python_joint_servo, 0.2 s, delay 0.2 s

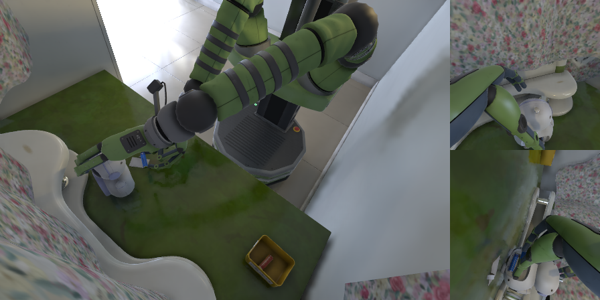R joints -45 63 -41 104 -1 -40 -59, 792 -56 57, 83 -39 -41, 40 91 -4, 25, tips 16 12 147, 15 68 144, 6 36 67. L joints -11 58 5 58 14 18 -8, 879 -54 178, 11 -55 -83, -97 12 -21, 113, tips 15 23 143, 23 -105 144, 6 -105 144. Torso joints 360. Camera 975 293 644, -50 -28 -82, -61 78 11
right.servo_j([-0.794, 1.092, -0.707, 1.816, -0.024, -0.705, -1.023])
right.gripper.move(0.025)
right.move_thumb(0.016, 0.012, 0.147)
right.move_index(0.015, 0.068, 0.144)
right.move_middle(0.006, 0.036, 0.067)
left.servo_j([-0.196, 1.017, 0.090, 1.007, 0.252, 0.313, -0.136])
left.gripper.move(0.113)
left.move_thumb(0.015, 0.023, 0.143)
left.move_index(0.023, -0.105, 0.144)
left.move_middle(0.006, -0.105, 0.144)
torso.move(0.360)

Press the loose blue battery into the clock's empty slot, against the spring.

right.servo_j([-0.779, 1.100, -0.703, 1.803, -0.030, -0.713, -1.018])
right.gripper.move(0.010)
right.move_thumb(0.015, 0.022, 0.148)
right.move_index(0.016, 0.057, 0.141)
right.move_middle(0.007, 0.036, 0.066)
left.servo_j([-0.204, 1.084, 0.097, 0.983, 0.250, 0.266, -0.141])
left.gripper.move(0.099)
left.move_thumb(0.015, 0.016, 0.143)
left.move_index(0.023, -0.099, 0.144)
left.move_middle(0.006, -0.096, 0.144)
